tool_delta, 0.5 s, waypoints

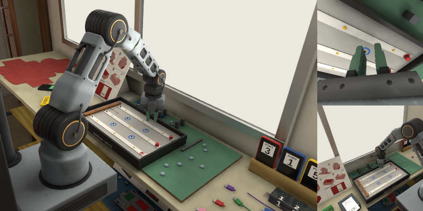R 10 608 1040, 0 100 0, 99 0 -13, 20. Base. Camera 698, 3 47 88, 100 -6 0

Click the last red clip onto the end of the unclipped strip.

R612463500500501433500 B501500500
